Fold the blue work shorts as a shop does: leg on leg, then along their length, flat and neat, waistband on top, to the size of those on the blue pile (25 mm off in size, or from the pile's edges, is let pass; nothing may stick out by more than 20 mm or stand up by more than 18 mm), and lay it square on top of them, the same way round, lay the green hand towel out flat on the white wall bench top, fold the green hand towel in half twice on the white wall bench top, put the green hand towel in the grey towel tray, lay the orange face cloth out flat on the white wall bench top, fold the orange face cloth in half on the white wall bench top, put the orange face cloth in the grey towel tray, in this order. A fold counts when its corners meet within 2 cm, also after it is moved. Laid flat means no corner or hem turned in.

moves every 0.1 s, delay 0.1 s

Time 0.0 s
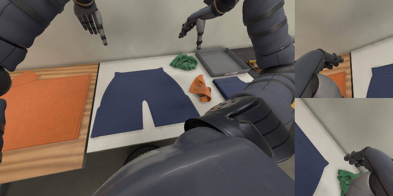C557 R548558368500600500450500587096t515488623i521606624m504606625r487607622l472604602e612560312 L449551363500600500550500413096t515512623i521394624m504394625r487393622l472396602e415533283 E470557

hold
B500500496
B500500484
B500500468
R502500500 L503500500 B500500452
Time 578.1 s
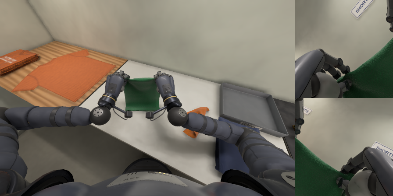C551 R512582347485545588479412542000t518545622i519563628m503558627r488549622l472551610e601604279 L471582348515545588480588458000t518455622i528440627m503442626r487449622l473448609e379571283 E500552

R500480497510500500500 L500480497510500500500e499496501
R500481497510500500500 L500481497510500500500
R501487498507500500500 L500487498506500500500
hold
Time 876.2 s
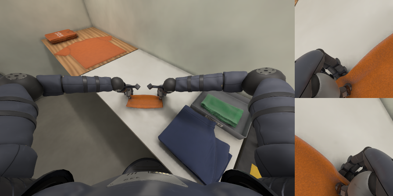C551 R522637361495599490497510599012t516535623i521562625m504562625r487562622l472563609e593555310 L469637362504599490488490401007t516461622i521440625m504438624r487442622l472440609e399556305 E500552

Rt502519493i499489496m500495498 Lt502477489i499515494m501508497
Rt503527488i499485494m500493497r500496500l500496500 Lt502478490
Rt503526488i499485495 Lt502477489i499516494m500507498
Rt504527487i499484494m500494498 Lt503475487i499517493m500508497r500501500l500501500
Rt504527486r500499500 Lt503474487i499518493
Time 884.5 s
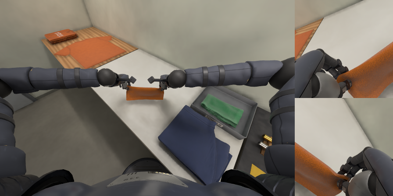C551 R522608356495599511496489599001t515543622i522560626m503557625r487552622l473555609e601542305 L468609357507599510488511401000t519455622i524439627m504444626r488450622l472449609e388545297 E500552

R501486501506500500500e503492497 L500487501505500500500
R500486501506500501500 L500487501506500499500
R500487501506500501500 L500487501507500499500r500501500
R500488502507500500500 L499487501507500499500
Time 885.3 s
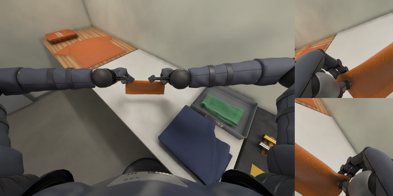C551 R522597358494595531496469595001t515543622i522560626m503557625r487552622l473554609e603539303 L468597360509595530488531406000t519455622i524439627m504443626r488451622l472449609e386544294 E500552

R500489503507500501500 L499489504507500499500
R500493503
hold
hold
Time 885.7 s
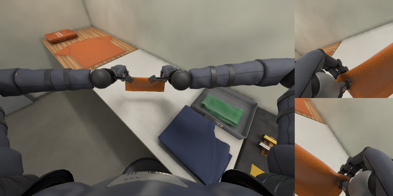C551 R522594359493593537496463593000t515543622i522560626m503557625r487552622l473554609e604539302 L468595361510593536489537408000t519455622i524439627m504443626r488451622l472449609e385545294 E500552

hold
R501500500501500500500 L500499500
hold
hold
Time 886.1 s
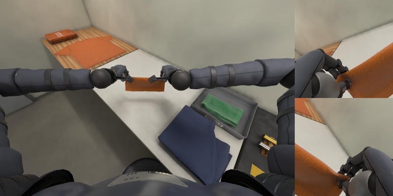C551 R522594359493592537496462593000t515543622i522560626m503557625r487552622l473554609e604539302 L468594361510593536488537408000t519455622i524439627m504443626r488451622l472449609e385545294 E500552

R500500499
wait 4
B500500497
B500500489
B500500476
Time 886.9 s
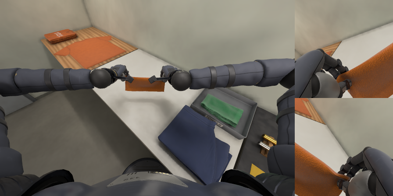C551 R522594359493592537496462593000t515543622i522560626m503557625r487552622l473554609e604539302 L468594361510593536489537408000t519455622i524439627m504443626r488451622l472449609e385545294 E500552

R502500500 L502500500 B500500464
B500500454
B500500445
B500500437
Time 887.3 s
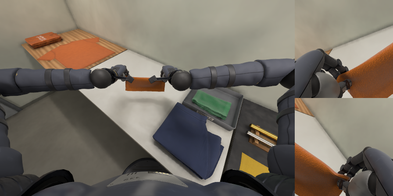C551 R522594359493592537496462593000t515543622i522560626m503557625r487552622l473554609e604539302 L469595361510593536489537408000t519455622i524439627m504444626r488451622l472449609e385545294 E500552

R501499499500501500500 L501499499 B500500430
Rm501490496 B500500426
B500500422
R501500500 L500500500 B500500421
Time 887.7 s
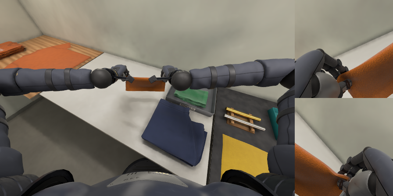C551 R523594359493592537497462593000t515543622i522560626m503558625r487552622l473554609e604539302 L469594361510593536489537408000t520455622i524439627m504444626r488451622l472449609e385545294 E500552

L500500500 B500500421
Rt505529484 B500500424
B500500428
B500500434
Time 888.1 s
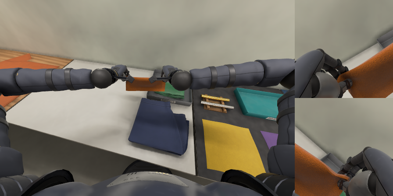C551 R523594359493592537497462593000t514543622i522559626m503558625r487552622l473554609e604539302 L469594361510593536489537408000t521455622i524439627m504445626r488451622l472449609e385545294 E500552

B500500441
B500500450
R499500500 L498500499 B500500460
R498500500 B500500471
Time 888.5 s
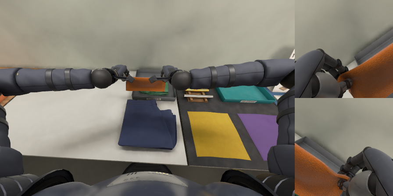C551 R523594359493592537497462593000t514543622i522559626m503558625r487552622l473554609e604539302 L469594361510593536489537408000t521455622i524439627m504445626r488451622l472449609e385545294 E500552

B500500482
L498500500m500510495
R499499500 L498499500
hold
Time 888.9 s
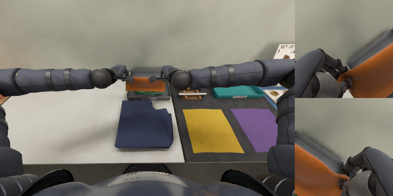C551 R522594359493592537497462593000t514543622i522559626m503558625r487552622l473554609e604540302 L468595361510593536489537408000t521455622i524439627m503445625r488451622l472449609e385545294 E500552

hold
Li496527489
hold
hold
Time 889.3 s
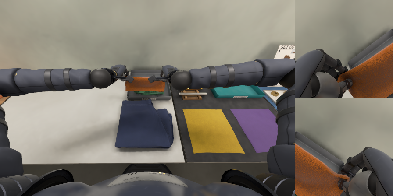C551 R522594359493592538497462593000t514543622i522559626m503558625r487552622l473554609e603539302 L468594361510593536489537408000t519455622i521438627m503446625r488451622l472449609e385545294 E500552

hold
R500500500
L500500500
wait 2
R502500506499500500500 L501500505499500500500
R504500512498499500500 L503499510498499500500
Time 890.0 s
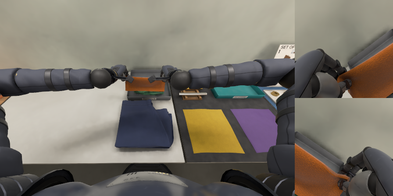C551 R522594360493593537497463593000t514543622i522559626m503558625r487552622l473554609e604539303 L469594362510593536488537408000t519455622i520438627m502446625r488451622l472449609e386545294 E500552

R505500515497499500500 L504499513497499500500
R505500515497500500500 L505500513
R504500515497500499500 L504500513498499501500
R504500514497499499500 L503501512497499501500
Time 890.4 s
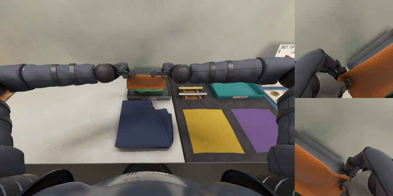C551 R524594367494594533496467594000t514543622i522559626m503558625r487552622l473554609e603539302 L470595367509594532489533406000t519455622i520438627m502446625r488451622l472449609e389544298 E500552

R504500514497499500500 L503500513497499500500t501471484
R505500515497499500500e499496500 L504501513497499500500
R505501515497499500500e497495501 L504501513497499500500i499528488
R504502514497499500500 L504501513497499500500
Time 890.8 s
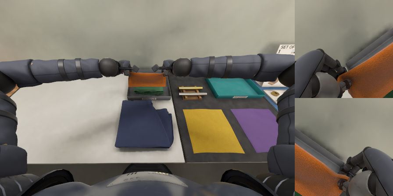C551 R526595373493596528494472596000t514543622i522559626m503558625r487552622l473554609e603538303 L472595373508596528491528405000t519455622i521438627m502446625r488451622l472449609e393543301 E500552

R503502514497499500500 L503501513497499501500e512494508
R503501514496499500500 L503502513496499501500m502510495l500501500
R503502515496499500500 L504502513496499500500
R503502515496499499500 L504503513496499500500
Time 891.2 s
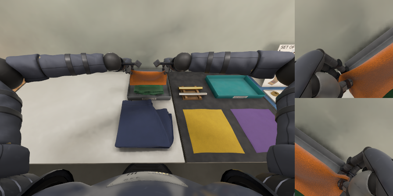C551 R527596379493597523493477597000t514543622i522559626m503558625r487552622l473554609e601538304 L474596378507597522492523403000t522455622i525439627m503446625r488451622l472450609e398541304 E500552

R503504514495500499500 L503504514495499501500i494527489
R502505514494500500500 L502505513495500501500
R503506513494500500500r500499500 L502506513495500500500
R502507513495500499500 L502507512495500500500t499470483
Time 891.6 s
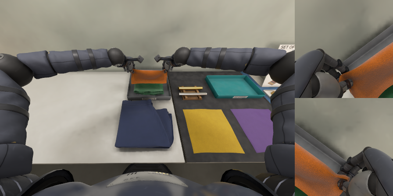C551 R528598385493599514492485599000t514543622i522559626m503558625r487552622l473554609e598538306 L475598384506599515493515401000t522455623i525439628m504446625r488451622l472450609e403542307 E500552

R502509512495500499500 L502508511494500500500r500501500
R502510510494500500500 L502510511494500501500
R501511509494500500500e489502506 L501511510494500501500e512501506
R501511507495500499500 L500511508495500500500
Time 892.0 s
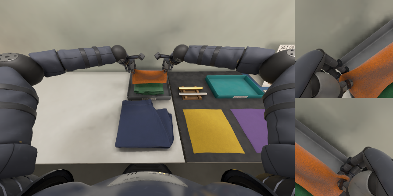C551 R529603389494600506492494600000t514543622i522559626m503558625r487551622l473554609e593539309 L475603388505600506492506400000t522456623i525439627m504447625r488452622l472450609e409543310 E500552

R500507504497500499500 L500506504497500500500
hold
L500500499
hold
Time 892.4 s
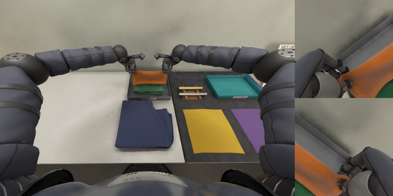C551 R529604390495600503492497600000t514543622i522559626m503558625r487551622l473554609e591540310 L475604389505600503492504400000t522456623i525439627m504447625r488452622l472450609e410544311 E500552

hold
hold
hold
hold
